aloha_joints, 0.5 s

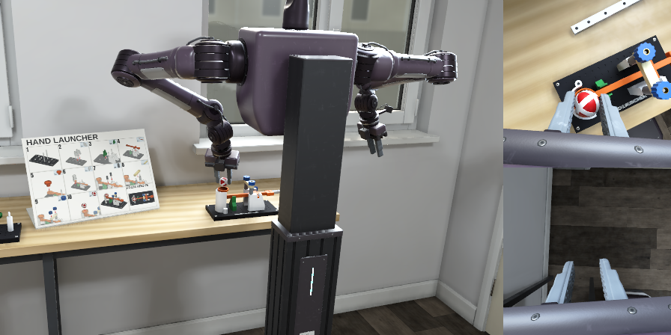R joints 106 93 -123 115 -80 -29 16, 337 -509 214, 5 -37 -93, -99 -12 0, 31. L joints 81 40 -122 121 -39 -40 -55, 380 80 130, 35 -20 -91, -50 -87 0, 30. Torso joints 830. Base. Camera -1234 597 709, 89 -34 -30, -34 -94 5
[1.418, 0.699, -2.127, 2.114, -0.673, -0.706, -0.962, 0.28, 1.854, 1.620, -2.155, 1.999, -1.403, -0.512, 0.273, 0.28, 0.830, 0.000, 0.000, 0.000]

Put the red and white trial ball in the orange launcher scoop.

[1.406, 0.706, -2.138, 2.105, -0.637, -0.705, -0.994, 0.00, 1.854, 1.620, -2.154, 2.000, -1.404, -0.513, 0.275, 0.28, 0.830, 0.000, 0.000, 0.000]
